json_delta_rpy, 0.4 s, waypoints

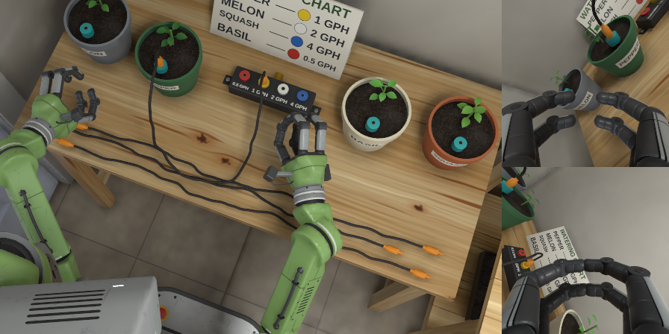R 570 -91 1056, 88 48 3, 19 -41 89, 0, tips 19 -6 128, 18 4 128, -18 6 127, -18 -5 128. L 508 361 973, 91 -3 -41, -35 -57 -74, 25, tips 18 21 131, 18 -21 131, -18 -20 131, -18 21 130. Base. Camera 102 -175 2226, 27 10 -96, 36 -93 0

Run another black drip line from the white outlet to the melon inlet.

{"right": {"position": {"x": -19.6, "y": -102.0, "z": 2.2}, "rotation": {"roll": -16.2, "pitch": 0.8, "yaw": -12.0}, "thumb": {"thumb_x": 0.0, "thumb_y": 0.0, "thumb_z": -1.1}, "index": {"index_x": 0.0, "index_y": -3.0, "index_z": -2.1}, "middle": {"middle_x": 0.0, "middle_y": -3.0, "middle_z": -2.0}, "ring": {"ring_x": 0.0, "ring_y": 3.0, "ring_z": -2.0}}, "left": {"position": {"x": -17.2, "y": 10.5, "z": -9.0}, "rotation": {"roll": 8.6, "pitch": 6.3, "yaw": -0.1}, "thumb": {"thumb_x": 0.0, "thumb_y": -0.8, "thumb_z": -0.2}, "index": {"index_x": 0.0, "index_y": 0.1, "index_z": 0.1}, "middle": {"middle_x": 0.0, "middle_y": -0.2, "middle_z": -0.3}, "ring": {"ring_x": 0.0, "ring_y": 0.1, "ring_z": -0.3}}, "base": {"forward": 0.0, "left": -0.1, "turn_left": 0.0}}
